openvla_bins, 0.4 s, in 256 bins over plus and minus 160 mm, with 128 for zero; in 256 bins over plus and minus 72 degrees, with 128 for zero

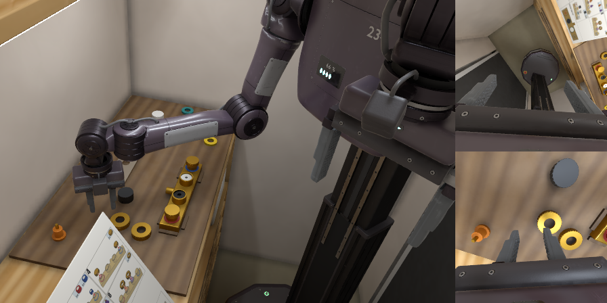R -311 134 958, -11 78 61, 94 -12 32, 38. L 150 52 416, -11 79 61, -70 -50 52, 110. Base. Camera 809, 11 -79 -61

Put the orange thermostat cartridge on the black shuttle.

63 144 100 128 126 126 88 127 128 128 128 128 128 255 128 128 128
